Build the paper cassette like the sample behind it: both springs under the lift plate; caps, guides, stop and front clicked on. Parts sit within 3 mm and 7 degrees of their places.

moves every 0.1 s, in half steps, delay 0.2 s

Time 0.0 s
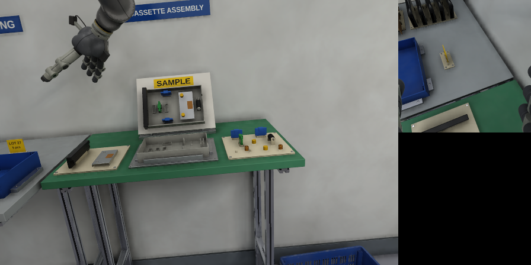C517 R395514484427564524535505593152t500408676i530590678m500590678r470590678e421403399

hold
B500500498
B501500492
B502500483
B504500475
R503500501 B505500467
B506500460
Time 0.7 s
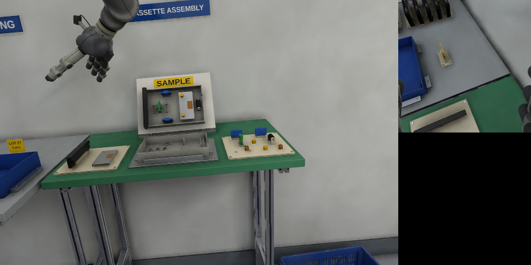C517 R400514485428564527539505592152t500408676i530590678m500590678r470590678e423403399

R502500499 B506500453
B507500446
R502500499 B508500440
B509499435
B510499431
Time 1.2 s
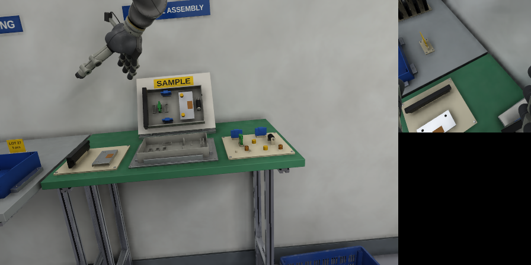C517 R426514485434564539554505584152t500408676i530590678m500590678r470590678e433403397

B510499427
B510499423
B511499421
R502500499 B512499420
B511499419
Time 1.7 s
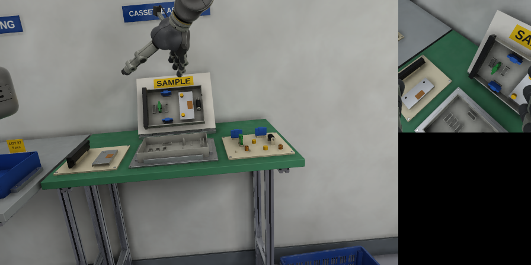C517 R468514475447564556575505566152t500408676i530590678m500590678r470590678e449403389

B511499418
B511499419
B511499421
B510499424
B510499428
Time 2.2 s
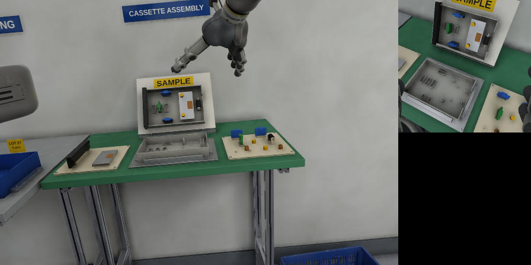C517 R505514455465564568591505542152t500408676i530590678m500590678r470590678e464403376

B510499432
B509499437
B508499442
R498498501 B507499447
B506499454
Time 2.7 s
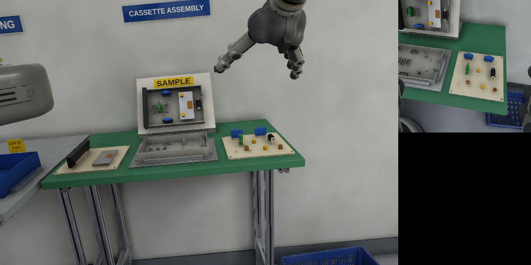C517 R536514423486564576599505514152t500408676i530590678m500590678r470590678e474403361

B505499462
R498500501 B504499469
B503500476
R498500501 B502500484
R497500504
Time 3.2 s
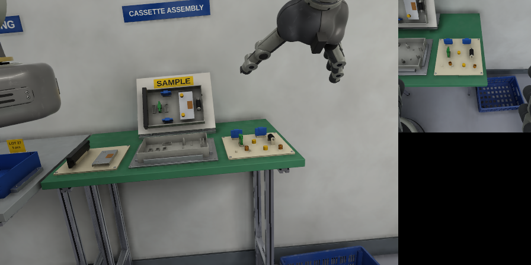C517 R548514403498564577600505498152t500408676i530590678m500590678r470590678e477403351

hold
hold
hold
hold
Ri500504499r500504499
Ri500514494r500514494
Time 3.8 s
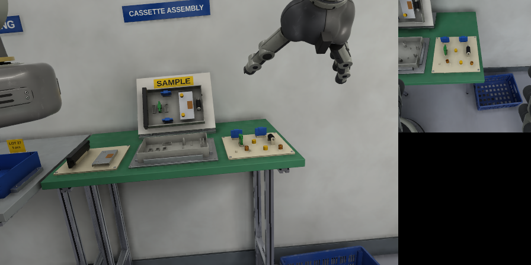C517 R549514401500564577600505497152t500408676i530590678m500590678r470590678e477403349

Ri500522488r500522488
Ri500521488r500521488
Ri500516489r500516489
Ri500513490r500513490
Ri500510492r500510492
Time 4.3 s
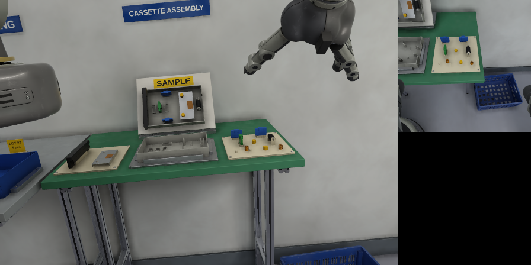C517 R549514401500564577600505497152t500407676i530613667m500590678r470613667e477403349

Ri500507494r500507494
Rt500502500m500499500
R501504506t500510500m500490500
R502510517497500499500t500512500m500488500
R503522532496498500500t500511499m500489499
